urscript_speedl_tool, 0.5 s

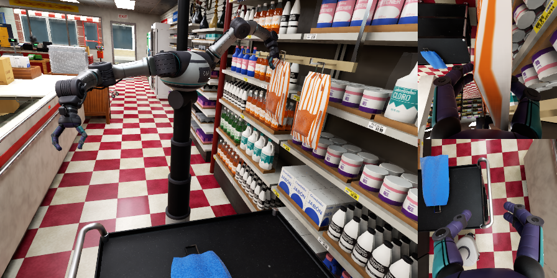R -365 297 606, 18 80 -58, -95 0 -30, 40, tips 0 -26 96, 8 25 97, -8 25 97. L 385 87 1361, 25 86 -45, 95 -13 29, 32, tips 0 22 95, 8 -21 96, -8 -21 96. Camera 1560, 3 37 93, 100 -8 0

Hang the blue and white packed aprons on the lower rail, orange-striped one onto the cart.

speedl(in_tool([0.000, 0.000, 0.000, 0.00, 0.00, 0.00]), a=5) # right
rq_move(131) # right
set_thumb([0.000, 0.000, 0.000]) # right
set_index([0.000, 0.000, 0.000]) # right
set_middle([0.000, 0.000, 0.000]) # right
speedl(in_tool([0.013, 0.065, 0.025, 0.07, -0.06, -0.05]), a=5) # left
rq_move(202) # left
set_thumb([0.000, 0.000, 0.000]) # left
set_index([0.000, 0.000, 0.000]) # left
set_middle([0.000, 0.000, 0.000]) # left
